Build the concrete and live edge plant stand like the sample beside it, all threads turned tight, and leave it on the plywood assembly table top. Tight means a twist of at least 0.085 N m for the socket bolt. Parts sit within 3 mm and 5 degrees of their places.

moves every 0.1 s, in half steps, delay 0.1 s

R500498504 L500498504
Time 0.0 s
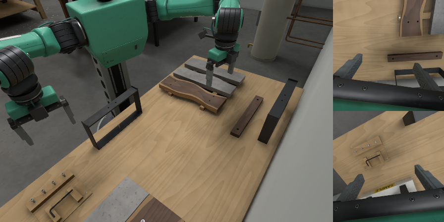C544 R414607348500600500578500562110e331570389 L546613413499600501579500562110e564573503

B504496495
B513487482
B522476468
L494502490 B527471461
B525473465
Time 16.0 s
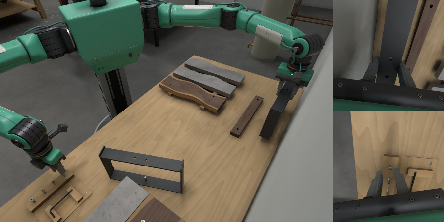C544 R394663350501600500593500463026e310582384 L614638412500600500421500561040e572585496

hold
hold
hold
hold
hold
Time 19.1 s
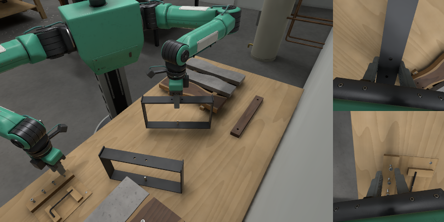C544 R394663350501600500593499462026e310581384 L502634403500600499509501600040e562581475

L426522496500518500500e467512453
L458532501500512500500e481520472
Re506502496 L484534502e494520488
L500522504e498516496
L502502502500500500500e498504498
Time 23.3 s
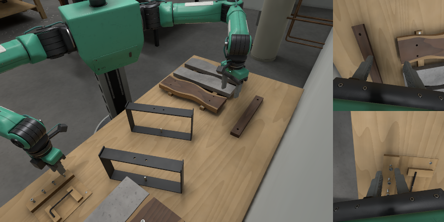C544 R394663350501600500593499462026e310582384 L565641426499600500448500586066e577586519

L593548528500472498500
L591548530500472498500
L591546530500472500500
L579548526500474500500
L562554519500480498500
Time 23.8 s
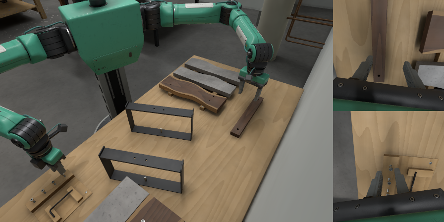C544 R394663350501600500593499462026e310582384 L589654433499600500428499569066e577591525

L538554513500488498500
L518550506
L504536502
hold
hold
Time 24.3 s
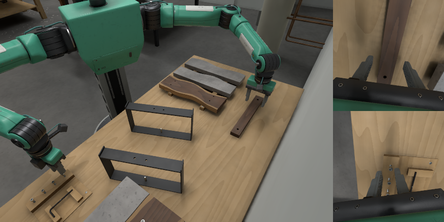C544 R394663350501600500593499462026e310582384 L599668436499600501421499561066e577596525

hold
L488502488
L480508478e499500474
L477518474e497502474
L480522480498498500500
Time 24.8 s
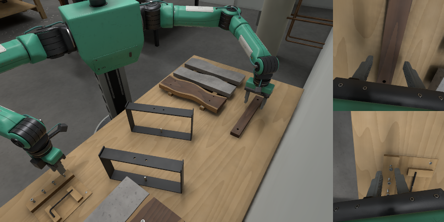C544 R394663350501600500593499462026e310582384 L597669434500600500421499562066e577596523

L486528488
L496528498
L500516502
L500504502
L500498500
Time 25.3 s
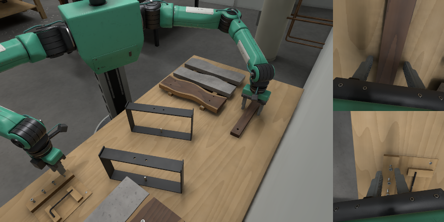C544 R394663350501600500593499462026e310581383 L594676431500600500421500561066e577599520

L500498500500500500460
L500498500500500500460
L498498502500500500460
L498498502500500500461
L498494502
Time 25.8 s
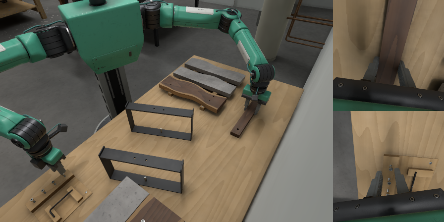C544 R394663350501600500593499462026e310581384 L594676430499600500421500561039e577599519

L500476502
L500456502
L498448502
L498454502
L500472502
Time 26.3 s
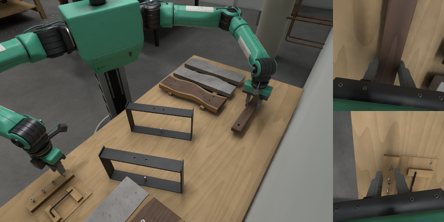C544 R394663350501600500593499462026e310581384 L594668430500600500421500561039e577596521

L500488502
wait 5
L500498502
hold
hold
hold
L484490482500508500500
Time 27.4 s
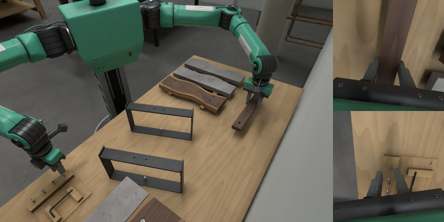C544 R394663350501600500593499462026e310581384 L595666431500600500421500561039e577595521

L467484459500514500500
L449476437500522500500
L440472425498528500500
L434470419498530500500
L432470417500530498500
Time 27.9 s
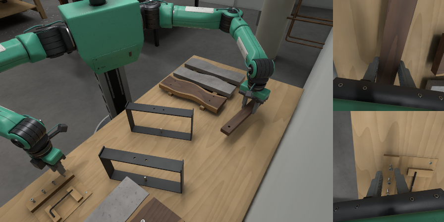C544 R394663350501600500593499462026e310581384 L585662419499600500431500572039e576595511

L432470417500530498500
L432470417498530500500
L432470419498530500500
L428470420500528500500e462488409
Re506500496 L423470428500526500500e462484421
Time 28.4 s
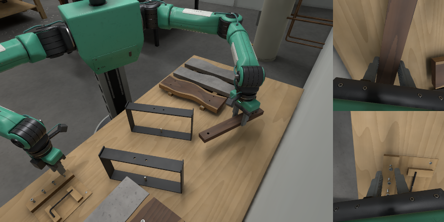C544 R394663350501600500593499462026e310581384 L568655396500600500453500588039e570593489

L415470434498524500500
L407474446498520500500
L403470458500516500500
L399474472500512502500
L394476482500510502500
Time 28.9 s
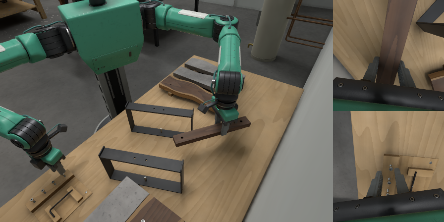C544 R394663350501600500593499462026e310581384 L542648379501600500473500596039e560589472

L392480492
L390480496500504500500
L390480498500504500500
L390478498500504502500
L390478498498504502500
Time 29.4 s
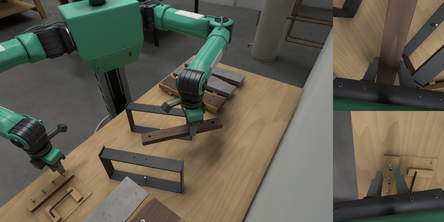C544 R394663350501600500593499462026e310581384 L513643376501600500478500597039e552587462

L394482498
L400498498500502500500
L416516498
L448540503500492502500
L482554508498478502500
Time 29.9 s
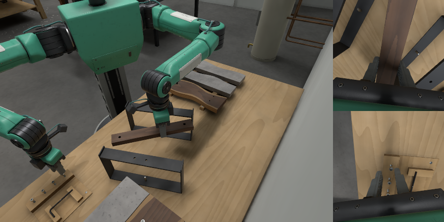C544 R394663350501600500593499462026e310581384 L488643375501600500479500598039e542587452

L498552512500468502500
L500540512500464500500
L496532512500462500500e498512498
L496530514500462500500
L496526512498462502500
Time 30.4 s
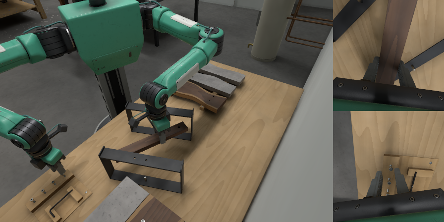C544 R394663350501600500593499462026e310581384 L486655377500600500450500587039e542593452

L494522512498462502500
L494520512500462500500
L494518510500462500500
L492518510500462500500
L492516510500462500500
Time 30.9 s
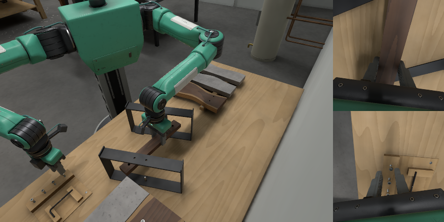C544 R394663350501600500593499462026e310582384 L485662380500600500423500564039e542596452

L490512510500462500500
L490510508498462502500
L490508508498464502500
L492506506500466500500
L492504506500472500500
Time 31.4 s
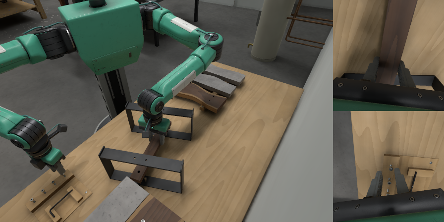C544 R394663350501600500593499462026e310582384 L482665381500600500406500534039e542599452

L494504504500480500500
L496500504500488500500
hold
hold
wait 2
L502498502
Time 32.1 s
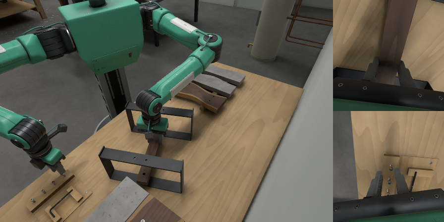C544 R394663350501600500593499462026e310582384 L481666382500600501402500522039e541600452

hold
L502498504
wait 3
L500504502498500502500
L500512502
L502516504
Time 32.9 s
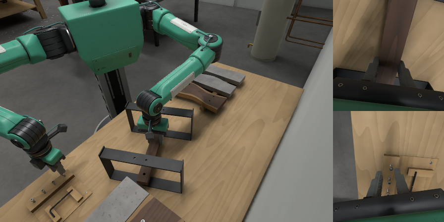C544 R394663350501600500593499462026e310582384 L481667382500600501402500522039e541600452

L502514502498500500500
L500518502
L500522502
L500522502
L500518502
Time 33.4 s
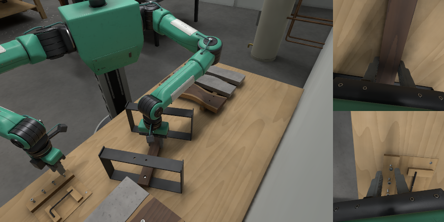C544 R394663350501600500593499462026e310582384 L481673382499600500402499522039e541603452

hold
hold
L502498502
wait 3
L500500502500500500519
hold
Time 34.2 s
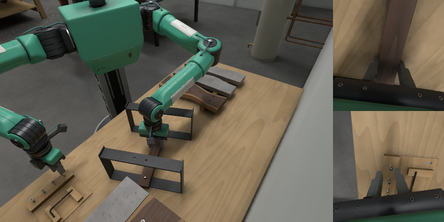C544 R394663350501600500593499462026e310582384 L481675382499600500402499522039e541605452

hold
hold
L500484504
L500460504
L500430502
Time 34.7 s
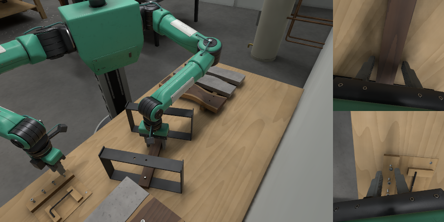C544 R394663350501600500593499462026e310582384 L481673382499600500402499522058e541604452

L500408502
L502392504500496500503
L502388504500488500500
L506390512500480500506
L513398530500472500500
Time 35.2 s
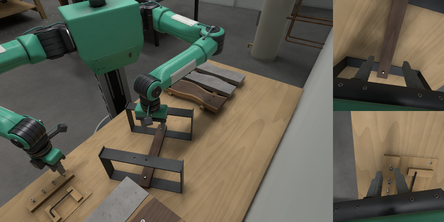C544 R394663350501600500593499462026e310582384 L481650382499600500402500518061e543592452

L529416553500466500506
L542438575500466502500
L550464591500468502505
L554484599500470500500
L556496601502472500505
